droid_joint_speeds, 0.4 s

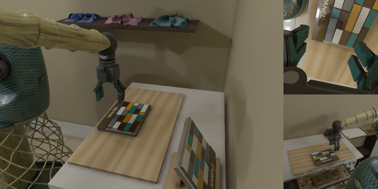R joints 132 43 53 125 -67 -70 -13, 585 -149 158, 0 0 -100, 98 -18 0, 85. Torso joints 588. Base. Camera 835 -987 617, -12 88 -46, 99 13 -2

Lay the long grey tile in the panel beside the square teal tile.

[0.19, 0.01, 0.12, -0.12, 0.28, -0.24, -0.13, 0.00, 0.000, 0.000, 0.000, 0.000]
